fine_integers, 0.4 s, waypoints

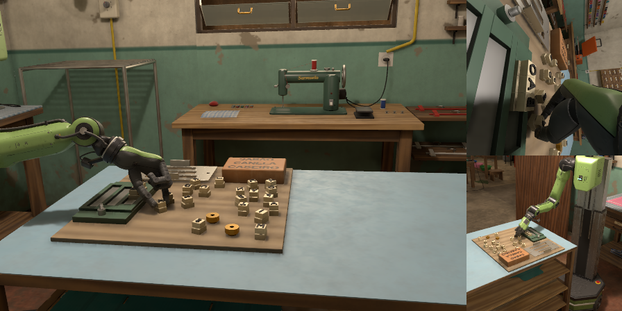R 526 -313 36, 33 -58 -74, 87 49 0, 7, tips 15 30 125, 15 62 127, 6 44 74, -10 40 66. Base. Camera 576 -1283 407, 12 95 -27, 99 -13 -3
52597,-31257,3609,12432,21306,-4773,750,1469,3029,12527,1535,6195,12667,636,4363,7404,-988,4030,6592,0,0,0

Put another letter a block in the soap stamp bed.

52596,-31267,3555,12441,21305,-4785,0,1572,3295,12384,1622,5855,12476,636,4363,7154,-988,4031,6253,-3,0,-3
